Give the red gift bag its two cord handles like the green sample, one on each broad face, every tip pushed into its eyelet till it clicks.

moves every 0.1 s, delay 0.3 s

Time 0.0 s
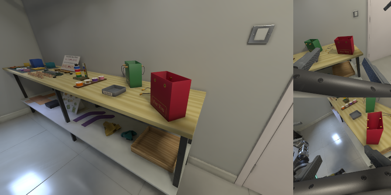C525 R545480288436556552569513571110e620508248 L445496288567514573563542434110e382554262 E513525

hold
R500498500 L500498500
R500494500e500494500 L500494500e500494500
R500488500e501488500 L500488500e500488500
R500483500e501482500 L500483500e501483500
R500478500e500478500 L500478500e500478500
R500473500e498475501 L500473500e498473499
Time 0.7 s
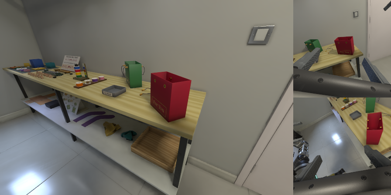C525 R545480288436556552569513571110e620509248 L445496288567514573563542434110e382555262 E513525

R500474500e498476501 L500474500e498473499
R500478500e499478500 L500478500e499478500
R500481500e500481500 L500481500e500481501
R500482500e501482500 L500482500e501483500
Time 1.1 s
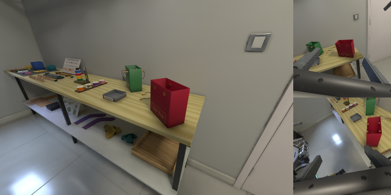C525 R546479288436556552569513571110e620509249 L445495288567514573563542434110e382554262 E513525

R500479500e500479500 L500479500e500480500
R500478500e500478500 L500478500e500478500
R500479500e500479500 L500479500e500479500
R500480500e500480500 L500480500e500480500
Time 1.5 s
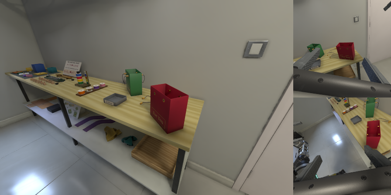C525 R546479288436557552569513571110e620509249 L445495288567514573563542434110e382554262 E513525

R500480500e500480500 L500480500e500480500
R500480500e500480500 L500480500e500480500
R500481500e501481500 L500481500e501481500
R500480500e501480500 L500480500e501480500
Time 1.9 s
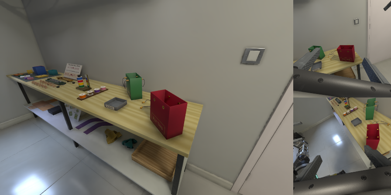C525 R546478288436556552569513571110e619508249 L445495288567514573563542434110e381554262 E513525

R500480500e501479499 L500480500e501480501
R500482500e502481499 L500482500e501483501
R500487500e502485499 L500487500e502488501
R500493500e501492499 L500494500
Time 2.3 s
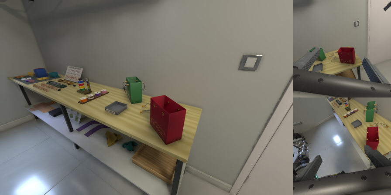C525 R546479288436556552569513571110e620509249 L445495288567514573563542434110e382554262 E513525

hold
hold
hold
hold
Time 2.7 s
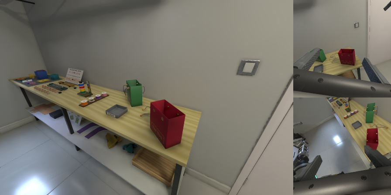C525 R545480288436556552569513571110e620509248 L445497288567514573563542434110e382555262 E513525

R500500500 B500500503
B500500512
B500500524
B500500536
L499500499 B500500546
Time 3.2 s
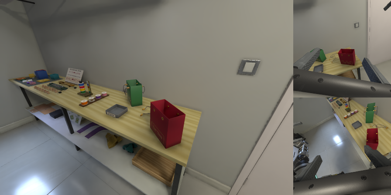C525 R545480288436556552569513571110e620508248 L445496288567514573563542434110e382554262 E513525

R499500500 B500500556
B500500564
B500500570
L499499500 B500500574
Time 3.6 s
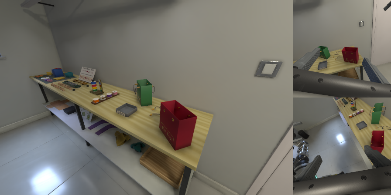C525 R546480288436556552569513571110e620508248 L445496288567514573563542434110e382554262 E513525

B500500577
B500500578
B500500576
B500500573
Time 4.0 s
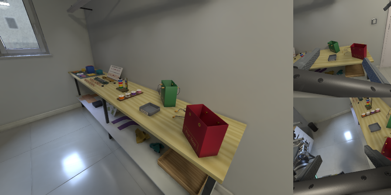C525 R545480288436556552569513571110e620508248 L444496288567514573563542434110e382554262 E513525

B500500568
B500500561
L501500500 B500500553
B500500543
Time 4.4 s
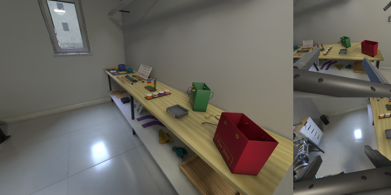C525 R545480288436557552569513571110e620508248 L444496288567514573563542434110e382554262 E513525

B500500532
B500500521
L501500501
R501500500 B504500501
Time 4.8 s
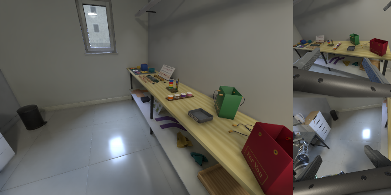C525 R545480288436557552569513571110e620508248 L444496288567514573563542434110e382554262 E513525

B512500499
B523500500
B532500501
B541500501
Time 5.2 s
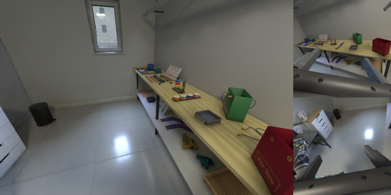C525 R545480288436556552569513571110e620508249 L445496288567514573563542434110e382554262 E513525

B548500500
B555500500
B560500500
B564500501
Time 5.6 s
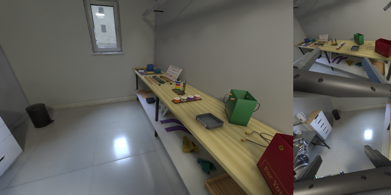C525 R545480288436556552569513571110e620509249 L445496288567514573563542434110e382554262 E513525

B567500501
B569500500
B569500500
B567500500
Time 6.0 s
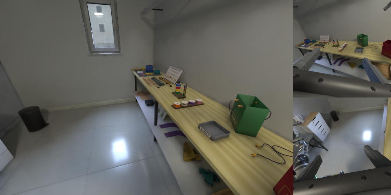C525 R546480288436556552569513571110e620508248 L445496288567514573563542434110e382554262 E513525

B564500500
B561500500
B556500501
B549500501
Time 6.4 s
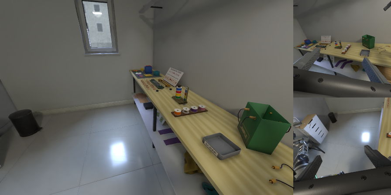C525 R545480288436557552569513571110e620508248 L445496288567514573563542434110e382554262 E513525

B541500500
B533500500
B524500500
B514500500
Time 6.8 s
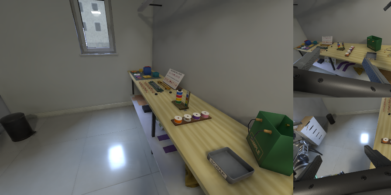C525 R545480288436557552569513571110e620508248 L445496288567514573563542434110e382554262 E513525

hold
B500500497
B500500491
B500500484
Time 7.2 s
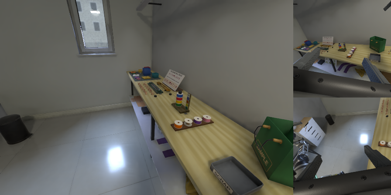C525 R545480288436557552569513571110e620508248 L445496288567514573563542434110e382554261 E513525

B500500478
B501500473
B501500468
R501500501 L501500501 B500500462
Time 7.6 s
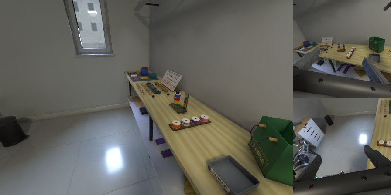C525 R545480288436556552569513571110e620508248 L445496288567514573563542434110e382554262 E513525

B500500456
B500500451
B500500446
R500500500 B500500442
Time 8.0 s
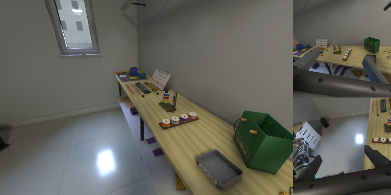C525 R546480288436557552569513571110e620508248 L445496288567514573563542434110e382554262 E513525

L500500500 B500500438
B500500434
B500500430
B500500426
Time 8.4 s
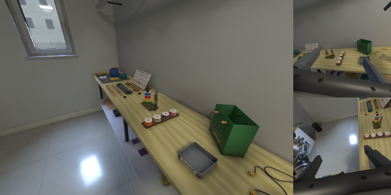C525 R546480288436556552569513571110e620508248 L445496288567514573563542434110e382554262 E513525

B500500423
B500500421
B500500419
L500500500 B500500417
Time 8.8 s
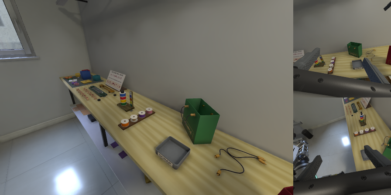C525 R546480287436556552569513571110e620508248 L445496288567514573563542434110e382554262 E513525

B500500416
B500500415
B500500415
B500500415
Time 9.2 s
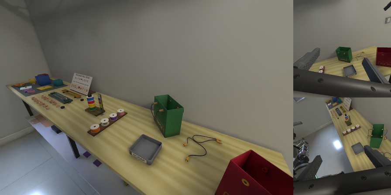C525 R546480287436556552569513571110e620508248 L445496288567514573563542434110e382554262 E513525

B500500415
B500500416
B500500417
L500500500 B500500419
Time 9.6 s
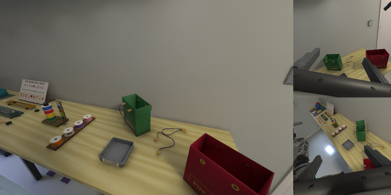C525 R546480287436556552569513571110e620508248 L445496288567514573563542434110e382554262 E513525

B500500421
B500500424
B500500427
B500500430
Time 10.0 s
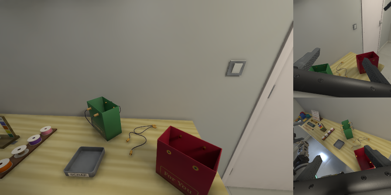C525 R546480287436556552569513571110e620508248 L445496288567514573563542434110e382554262 E513525

B500500433
B500500437
B500500442
B500500447
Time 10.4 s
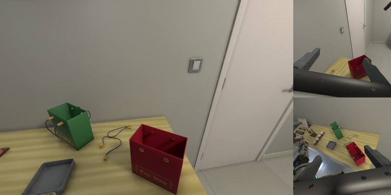C525 R546480287436556552569513571110e620508248 L445496288567514573563542434110e382554262 E513525

B500500452
B500500456
B500500461
L499500499 B500500467
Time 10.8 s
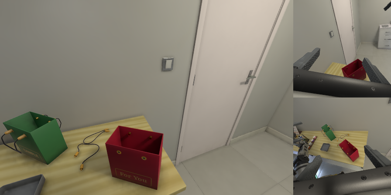C525 R546480287436556552569513571110e620508248 L445496288567514573563542434110e382554262 E513525

B500500474
B500500479
B500500485
R499500500 B500500491
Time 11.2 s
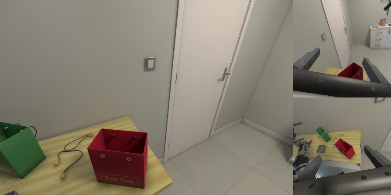C525 R546480287436556552569513571110e620508248 L445496288567514573563542434110e382554262 E513525

hold
hold
hold
hold
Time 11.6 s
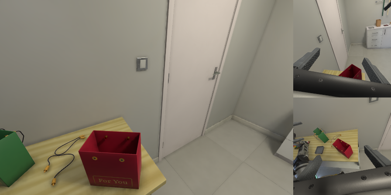C525 R546480287436556552569513571110e620508248 L445496288567514573563542434110e382554262 E513525

E503503
E521518
E548542
E571563
E576568
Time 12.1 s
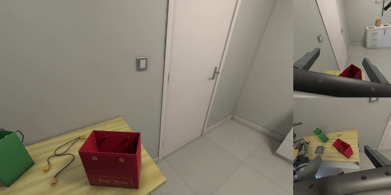C525 R546480287436556552569513571110e620508248 L445496288567514573563542434110e382554262 E513525

E558552
hold
hold
hold
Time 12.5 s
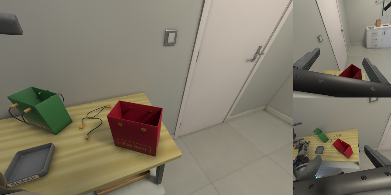C538 R559475278450556566584513553110e622503222 L462491303583514555545542421110e395549293 E527538

hold
hold
hold
R495508507500499500460 L502507510500500501460
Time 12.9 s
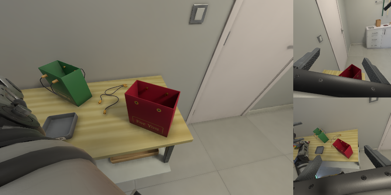C544 R565472273458556571589513543110e621501210 L471489309588514545536542416110e403547306 E533544

R489518515499498499460 L503516521499500502460
R483528525497496498460 L504528531497499503460
R479533529495493496468 L504536536496499506475
R477536531494490495500 L503540537495499508500
R477536531494489495500 L501541536494498508500
